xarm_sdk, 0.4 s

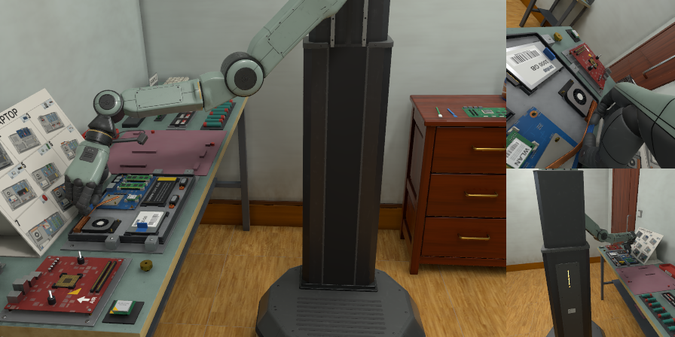R 407 -642 25, 4 -24 -97, 100 -3 5, 7, tips 22 37 128, 24 73 131, 8 54 76, -14 51 68. Base. Camera 1442 -106 618, -90 -11 -41, -11 99 -4
arm.set_servo_cartesian([407.2, -642.2, 24.8, 177.0, 13.7, 87.8])
arm.set_gripper_position(52)
arm.move_thumb(22.2, 37.1, 128.0)
arm.move_index(23.9, 72.6, 130.9)
arm.move_middle(8.3, 53.8, 75.6)
arm.move_ring(-13.7, 51.4, 67.8)
base.move(0.0, 0.0, 0.0)

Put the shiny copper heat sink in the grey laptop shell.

arm.set_servo_cartesian([402.1, -642.0, 41.6, 177.0, 13.2, 86.8])
arm.set_gripper_position(71)
arm.move_thumb(22.2, 35.1, 128.2)
arm.move_index(23.7, 74.3, 130.3)
arm.move_middle(8.3, 53.4, 75.9)
arm.move_ring(-13.6, 50.5, 68.3)
base.move(0.2, 0.0, 0.0)
